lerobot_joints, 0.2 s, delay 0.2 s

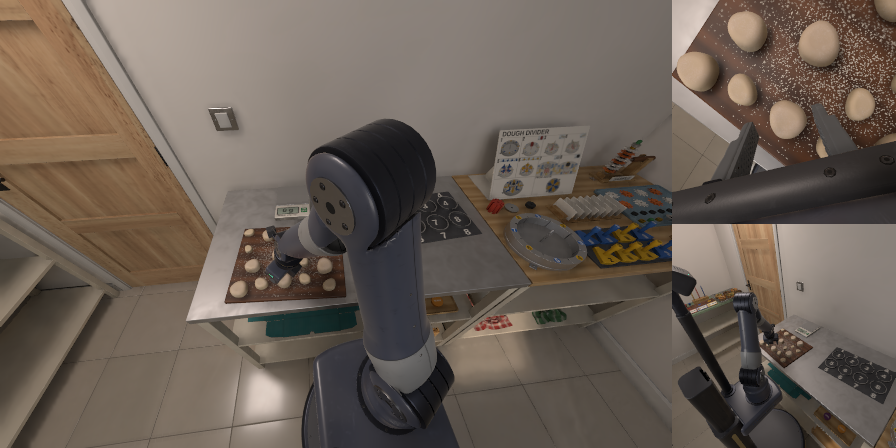R joints -33 28 113 16 17 -28, 400 245 87, 27 28 -92, 72 -69 0, 59. Torso joints 543. Base. Head -10 48. Camera 18 140 707, 66 -12 -74, -18 -98 0
{"j1.pos": -33.1, "j2.pos": 28.0, "j3.pos": 112.9, "j4.pos": 16.4, "j5.pos": 17.4, "j6.pos": -27.8, "grip.pos": 54, "t1.pos": 542.7, "forward.pos": 0.0, "left.pos": 0.0, "turn_left.pos": 0.0, "pan.pos": -10.1, "tilt.pos": 48.1}

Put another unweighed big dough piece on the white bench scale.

{"j1.pos": -33.2, "j2.pos": 28.8, "j3.pos": 113.4, "j4.pos": 17.7, "j5.pos": 16.4, "j6.pos": -29.1, "grip.pos": 54, "t1.pos": 542.6, "forward.pos": 0.0, "left.pos": 0.0, "turn_left.pos": 0.0, "pan.pos": -10.1, "tilt.pos": 48.1}
